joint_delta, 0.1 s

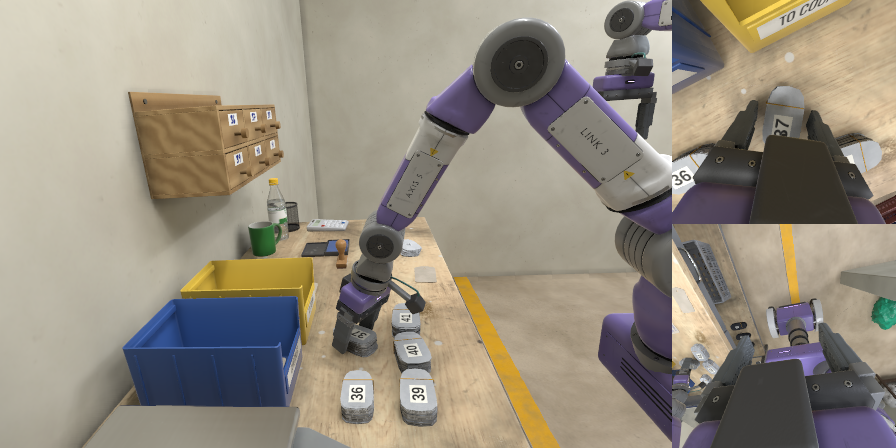R joints -47 34 -14 66 -9 92 35, 427 44 1215, 0 0 -100, 0 -100 0, 94. L joints 84 15 9 116 4 11 -28, 161 615 904, 20 27 -94, 81 -58 0, 71. Torso joints 233. Camera -478 563 1320, 95 11 -29, 9 -99 -7

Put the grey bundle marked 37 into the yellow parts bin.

L500500500499500500500472
